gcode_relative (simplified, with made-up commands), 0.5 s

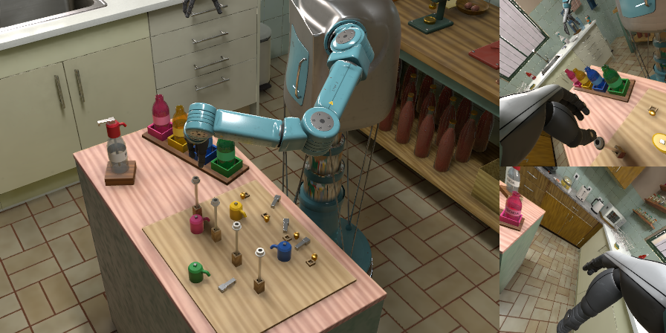R 357 -426 1124, 0 0 -100, 100 0 0, 96, tips 15 -12 123, 21 106 124, 4 106 125. L 485 343 1077, 0 -1 -100, -17 99 0, 30, tips 15 -25 125, 24 -69 126, 6 -69 125. Base. Camera 609 1622 2098, -16 -76 -63, -98 20 0

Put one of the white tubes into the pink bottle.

T2 G91 G1 X10.1 Y15.7 Z-12.4 A0.0 B0.0 C0.0 S29.9
